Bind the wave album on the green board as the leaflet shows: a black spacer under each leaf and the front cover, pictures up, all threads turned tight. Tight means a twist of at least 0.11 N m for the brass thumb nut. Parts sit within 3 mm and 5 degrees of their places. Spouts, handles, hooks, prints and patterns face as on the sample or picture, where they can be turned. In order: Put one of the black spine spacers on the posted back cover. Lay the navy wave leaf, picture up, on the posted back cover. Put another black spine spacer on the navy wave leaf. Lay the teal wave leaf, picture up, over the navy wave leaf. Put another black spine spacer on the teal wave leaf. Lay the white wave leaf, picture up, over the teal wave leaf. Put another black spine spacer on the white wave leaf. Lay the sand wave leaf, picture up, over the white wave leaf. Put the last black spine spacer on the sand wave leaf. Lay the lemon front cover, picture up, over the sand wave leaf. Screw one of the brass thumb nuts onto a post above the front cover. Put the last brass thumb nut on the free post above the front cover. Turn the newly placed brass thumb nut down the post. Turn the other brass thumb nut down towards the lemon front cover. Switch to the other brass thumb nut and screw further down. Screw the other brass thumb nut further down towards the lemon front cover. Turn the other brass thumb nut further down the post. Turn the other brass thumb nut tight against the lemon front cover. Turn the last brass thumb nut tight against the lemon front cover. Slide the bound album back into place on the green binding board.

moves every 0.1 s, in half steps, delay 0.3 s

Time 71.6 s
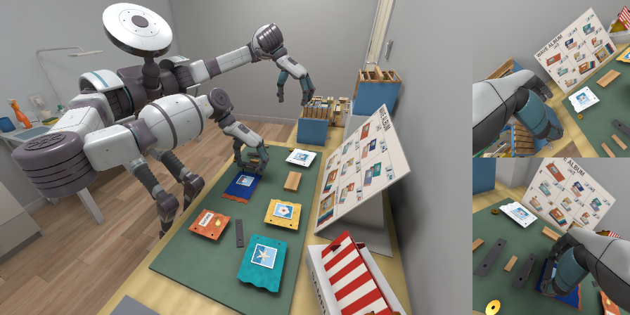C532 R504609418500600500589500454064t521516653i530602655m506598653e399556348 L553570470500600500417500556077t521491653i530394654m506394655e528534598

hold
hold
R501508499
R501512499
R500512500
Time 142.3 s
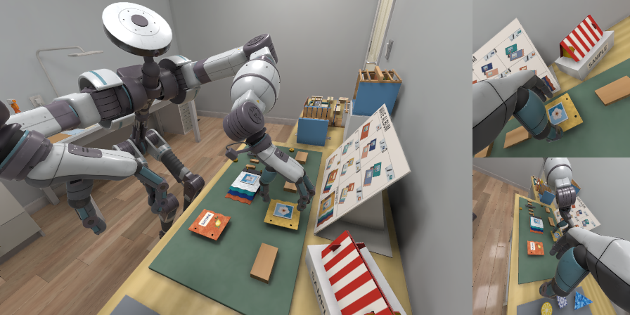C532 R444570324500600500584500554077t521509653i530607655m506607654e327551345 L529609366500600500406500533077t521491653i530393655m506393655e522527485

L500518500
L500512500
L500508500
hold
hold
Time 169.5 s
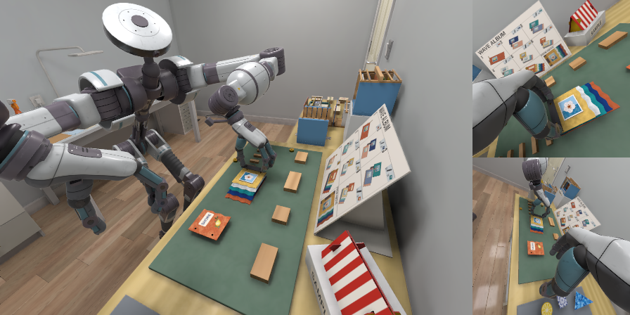C532 R444570324500600500584500554077t521509653i530607655m506607654e327552345 L509610416500600500410500544069t520487653i530400654m506395654e540541527

L501498501
hold
L501496501
L501498501
L503500500
L501504499
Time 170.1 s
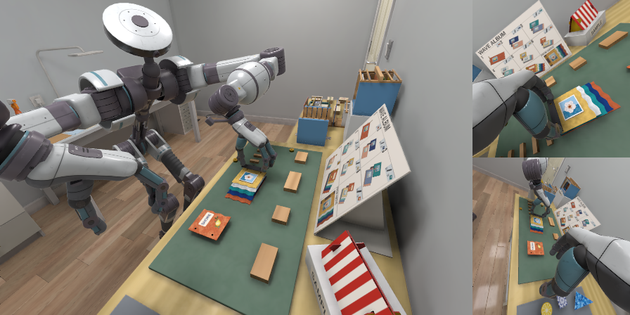C532 R444570324500600500584500554077t521509653i530607655m506607654e327552345 L510610416500600500410500544069t520487653i530400655m506395654e540541527

L500504500
L500504500
hold
L499502501
L499502501
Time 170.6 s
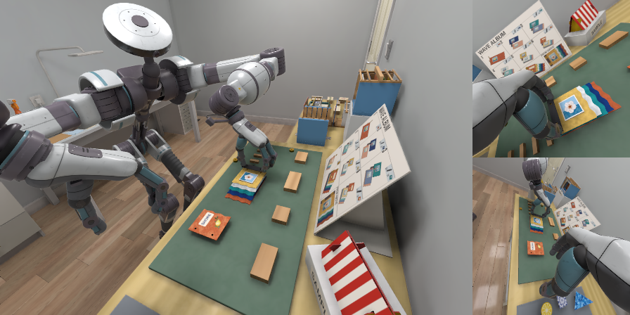C532 R444570324500600500584500554077t521509653i530607655m506607654e327552345 L510610416500600500410500544069t520487653i530400655m506395654e540541527

L497504500
hold
L499502499
L501502499
hold
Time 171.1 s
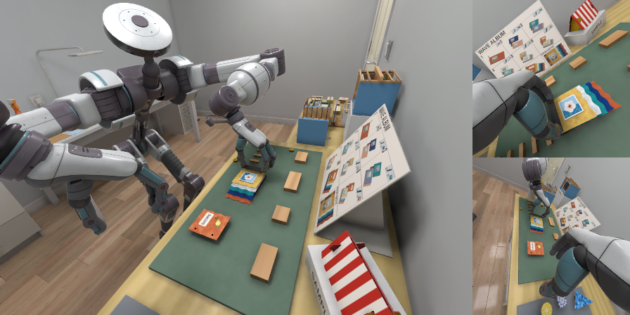C532 R444570324500600500584500554077t521509653i530607655m506607654e327552345 L510611416500600500410500544069t520487653i530400655m506395654e540541527

L501502501
hold
hold
hold
L500504500
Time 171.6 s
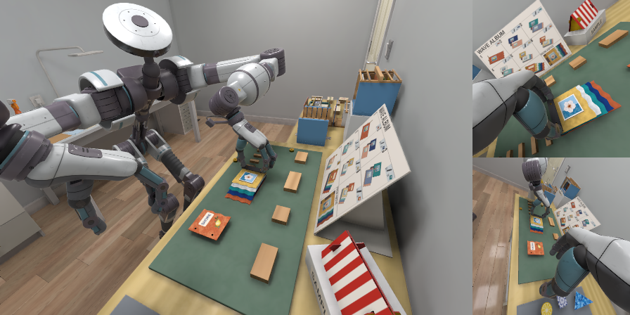C532 R444570324500600500584500554077t521509653i530607655m506607654e327552345 L510611416500600500410500544069t520487653i530400655m506395654e540542527

L500508500
L500508500
L501506499
hold
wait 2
L500504500t502490500i500506500m500503500
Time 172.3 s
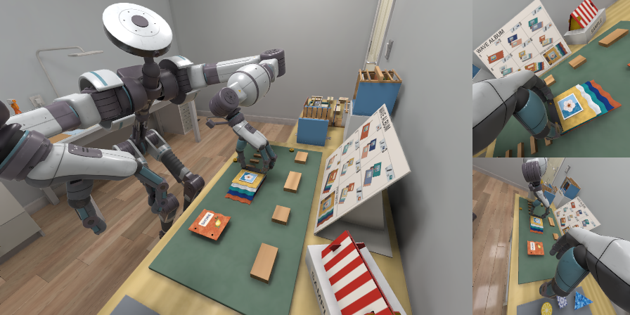C532 R444570324500600500584500554077t521509653i530607655m506607654e327552345 L510612416500600500410500544069t520487653i530400654m506395654e540542527

Lt501497500i499500500m500500501
Lt501504500i500493500m500496500
L500498500t501508500i500491500m500495500
Li500492500
hold
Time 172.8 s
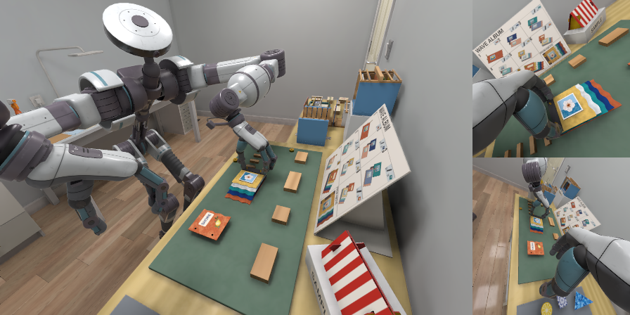C532 R444570323500600500584500554077t521509653i530607655m506607654e327552345 L510613416500600500410500544069t521486653i530399655m506395655e540543527

hold
hold
L500498500
L500496500
L500492500
L500488500
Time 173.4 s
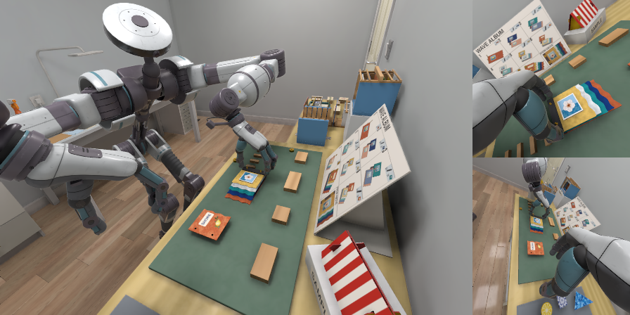C532 R444570324500600500584500554077t521509653i530607655m506607654e327552345 L510613416500600500410500544083t522494653i530390655m506390655e540543527

L500484500
L500480500e497482500
L500480500
L500484500
L500492500
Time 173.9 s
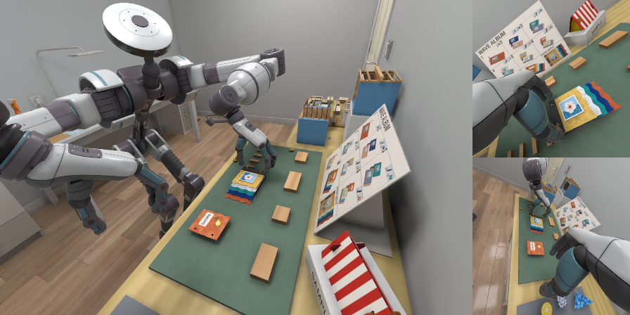C532 R444570324500600500584500554077t521509653i530607655m506607654e327552345 L510610416500600500410500544083t522494653i530390655m506390655e540542527

hold
hold
R494500494t500502500i500498500m500498500 L496496493t500498500i500502500m500502500
R489500486t500505500i500495500m500495500 L489492486t500497500i500501500m500501500
R477500472 L479486470t500489500i500506500m500503500
R469500458t500504500i500495500m500495500 L467482454500498500500t500498500i500502500m500502500
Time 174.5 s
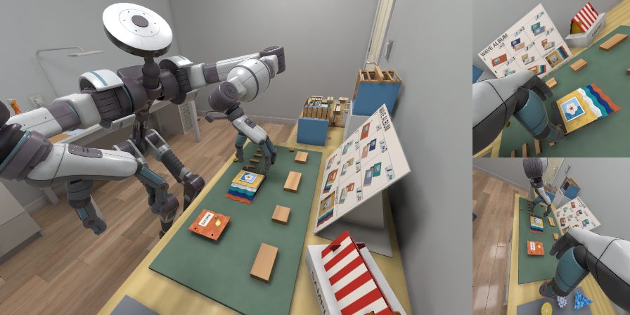C532 R444570324500600500584500554077t521509653i530607655m506607654e327552345 L510607416500600500410500544083t522494653i530390655m506390655e540539527

R462500451t500504500i500495500m500495500e492494503 L454484432t500494500i500505500m500503500e478488417
R462502451i500495500m500495500 L444488417500498500500t500504500i500499500m500501500e467484397
R469500458t500503500i500495500m500495500 L437492407e458490386
R474502466t500504500i500495500m500495500 L432498404500498500500m500499500e454500384
R483500477i500495500m500495500e499496501 L433500403e450502389
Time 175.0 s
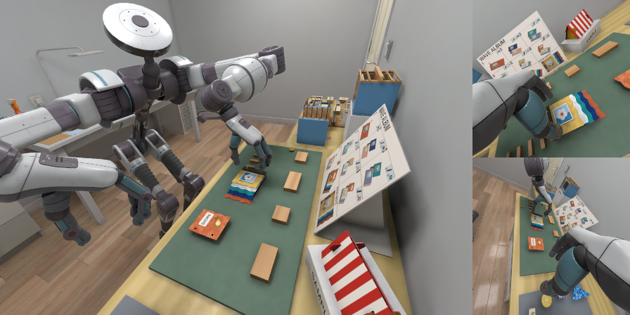C532 R438570316500600500584500554065t521515653i530600655m506600654e325552346 L504604407500600500410500543073t522488653i530395655m506393655e537538516

R489502486t500504500i500495500m500495500 L434502404500498500500e446502396
Rt500504500i500495500m500495500 L439500408e444500406
Rt500504500i500495500m500495500 L442508417499498499500e443510410
Rt500505500i500495500m500495500 L450512428e450514425
Rt500505500i500495500m500495500 L457512438497498500500e454510438
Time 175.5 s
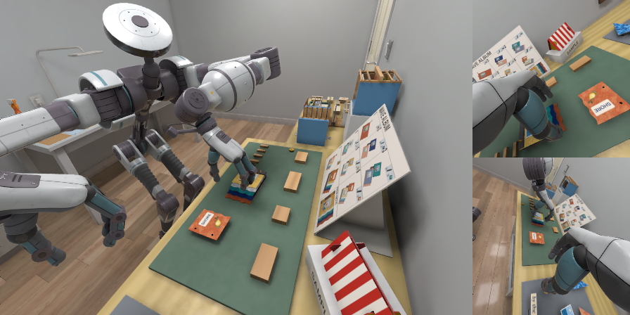C532 R432569308500600500584500554052t521520653i530592655m506592654e324551346 L488602382500600501409500542077t522491653i530394655m506393655e526536488

Rt500505500i500495500m500495500 L467516454
Rt500505500i500495500m500495500 L474512463
Rt500505500i500495500m500495500 L483514477
R500500500t500505500i500495500m500495500 L491508486500500500500
Rt500506500i500495500m500495500 L497504494
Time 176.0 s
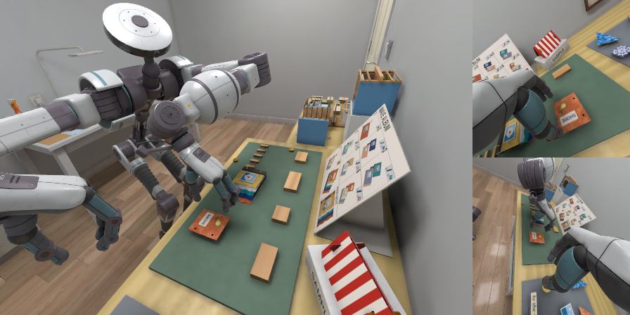C532 R432570307500600500584500554037t522527654i529584655m506584654e324551346 L477605363500600500408500540077t522491653i530394655m506393655e514538469

Rt500506500i500495500m500495500 L500500497
Rt500506500i500495500m500495500
Rt500506500i500494500m500495500
Rt499506500m500495500
Rt499506500m500497500
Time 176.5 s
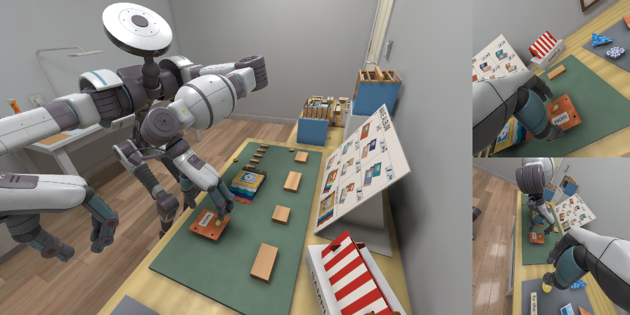C532 R432570308500600500584500554021t522535654i529576655m506577654e324551346 L474607360500600501408500540077t522491653i530394655m506393655e511540466

Rt500502500m500499500
Rt501506498i500496499m500498499
Rt500502500i500499500m500499500 L503506497
Rt500502500i500501500 L504512493500502500500
Rm500501500 L507522490500504500500
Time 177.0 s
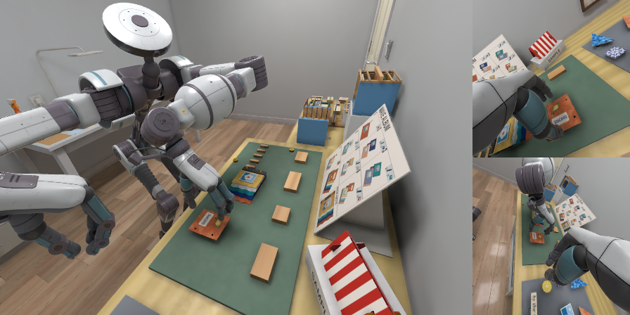C532 R432570308500600500584500554007t521543654i529570655m506571655e324551346 L474607360500600500408500540077t522491653i530394655m506393655e511540466

L507528490500504500500
L503528494e500512497
L500524497e501506501
L499520499
L500518500
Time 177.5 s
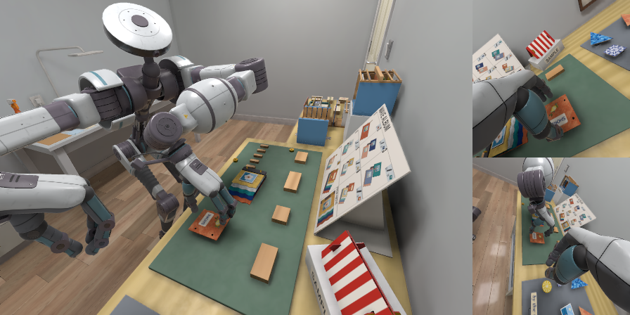C532 R432570308500600500584500554004t522546653i529570655m506570654e324551346 L476611358500600501409500542077t522491653i530394655m506393655e511543465

L500514500
L500508500
hold
hold
L500504500
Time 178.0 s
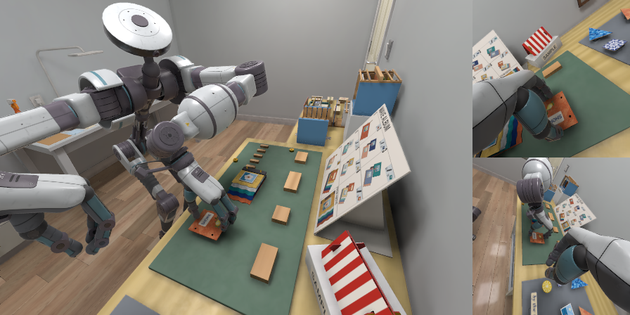C532 R432570308500600500584500554004t522546653i529571655m506570654e324551346 L476616358500600500409500542077t522491653i530394655m506393655e511545465

hold
Lt500498500i500501500m500502500
Lt500495500i500505500m500505500
Lt500491500i500508500m500509500
Lt500488500i500511500m500512500
Lt500495500i500512500m500512500
Lt500497500i500499500m500501500
Lt500491500i500502500m500502499
Lt501485499i500504499m500503499
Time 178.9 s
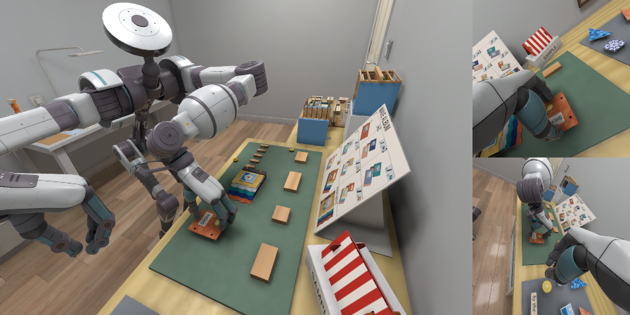C532 R432570308500600500584500554004t522546653i529571655m506570654e324551346 L476616358501600500409501542069t522489653i530401655m506398655e511545465

Lt501484499i500506499m500504499
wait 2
L501502499
L501498499
L500492500
L500484500
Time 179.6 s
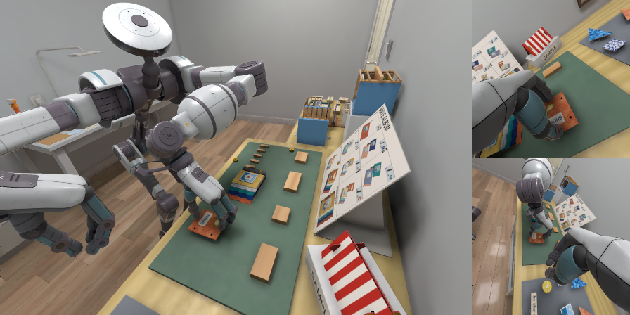C532 R432570308500600500584500554004t522546653i529571655m506570654e324551346 L476616358501600500409501542069t521489653i530401654m506398654e511545465

L500474500
L500470500
L500466500e500480503
L500468500e500480503
L500476500e500484503
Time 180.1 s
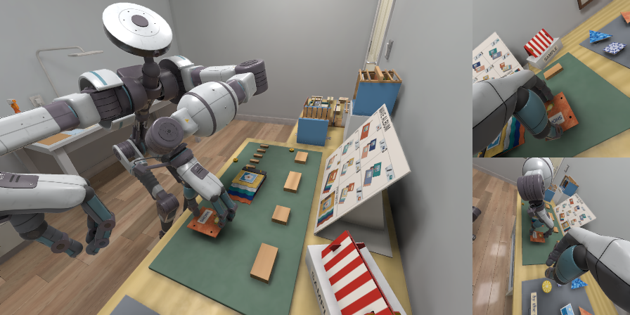C532 R432570308500600500584500554004t522546653i529571655m506570654e324551346 L476612358500600500409500542069t522488653i530401654m506397654e511544465

L500484500e500490503
L501492501e501492504
hold
L500502500
hold
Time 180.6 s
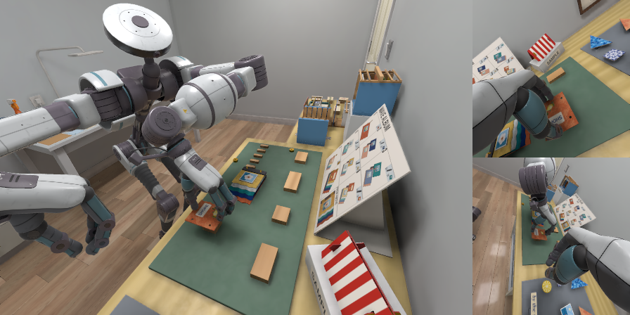C532 R432569308500600500584500554004t522546653i529571655m506570654e324552346 L476606358500600500409500542069t522488653i530401654m506397654e511540466

hold
hold
L501498501500504500500
L503496506500510500500
L506494508500518500500
L507492513499524501500
